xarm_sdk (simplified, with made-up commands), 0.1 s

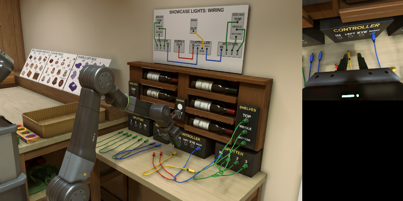R 645 -37 857, 53 -3 -85, -5 -100 1, 30. Base. Camera -347 -797 1414, 70 66 -26, 69 -72 1
arm.set_servo_cartesian([644.9, -37.4, 856.6, 179.4, -31.8, -2.5])
arm.set_gripper_position(230)
base.move(0.0, 0.0, 0.0)

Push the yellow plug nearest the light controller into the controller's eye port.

arm.set_servo_cartesian([654.0, -22.7, 855.7, 179.9, -32.0, 1.2])
